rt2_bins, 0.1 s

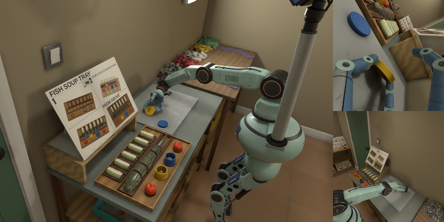R 584 68 55, -12 97 -21, 85 21 48, 75, tips 0 -31 147, 50 29 147, -40 26 148. Base. Camera 93 1206 885, 27 -78 -56, -91 -40 11

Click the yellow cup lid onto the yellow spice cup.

0 128 127 127 128 128 128 147 128 128 128 128 128 128 128 128 128 128 128 128
